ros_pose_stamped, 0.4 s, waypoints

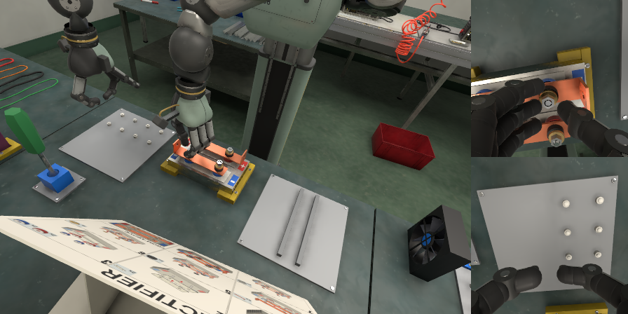R 554 -304 127, 1 0 -100, -100 1 -1, 13, tips 0 -16 129, 23 102 129, 0 14 130, -23 101 130. L 540 -46 99, 1 -2 -100, -24 -97 2, 15, tips 0 17 145, 23 -14 146, 0 -15 147, -23 -14 146. Base. Camera 903 200 517, -66 -23 -72, -44 89 12
right_pose: {position: {x: 0.5537, y: -0.3037, z: 0.1266}, orientation: {x: -0.702, y: 0.712, z: -0.003, w: 0.003}}
right_gripper: {position: 0.0128}
right_thumb: {thumb_x: 0.0000, thumb_y: -0.0162, thumb_z: 0.1291}
right_index: {index_x: 0.0230, index_y: 0.1024, index_z: 0.1294}
right_middle: {middle_x: 0.0000, middle_y: 0.0143, middle_z: 0.1303}
right_ring: {ring_x: -0.0230, ring_y: 0.1013, ring_z: 0.1304}
left_pose: {position: {x: 0.5400, y: -0.0465, z: 0.0985}, orientation: {x: 0.992, y: -0.122, z: 0.006, w: 0.010}}
left_gripper: {position: 0.0146}
left_thumb: {thumb_x: 0.0000, thumb_y: 0.0171, thumb_z: 0.1452}
left_index: {index_x: 0.0230, index_y: -0.0140, index_z: 0.1463}
left_middle: {middle_x: 0.0000, middle_y: -0.0153, middle_z: 0.1465}
left_ring: {ring_x: -0.0230, ring_y: -0.0141, ring_z: 0.1463}
base: {forward: 0.0000, left: 0.0000, turn_left: 0.000}

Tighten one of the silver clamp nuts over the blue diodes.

right_gripper: {position: 0.0127}
right_thumb: {thumb_x: 0.0000, thumb_y: -0.0157, thumb_z: 0.1282}
right_index: {index_x: 0.0230, index_y: 0.1023, index_z: 0.1295}
right_middle: {middle_x: 0.0000, middle_y: 0.0144, middle_z: 0.1303}
right_ring: {ring_x: -0.0230, ring_y: 0.1024, ring_z: 0.1295}
left_pose: {position: {x: 0.5398, y: -0.0454, z: 0.0978}, orientation: {x: 0.939, y: 0.345, z: 0.009, w: 0.006}}
left_gripper: {position: 0.0144}
left_thumb: {thumb_x: 0.0000, thumb_y: 0.0169, thumb_z: 0.1452}
left_index: {index_x: 0.0230, index_y: -0.0142, index_z: 0.1464}
left_middle: {middle_x: 0.0000, middle_y: -0.0151, middle_z: 0.1465}
left_ring: {ring_x: -0.0230, ring_y: -0.0138, ring_z: 0.1463}
base: {forward: -0.0001, left: 0.0001, turn_left: 0.000}
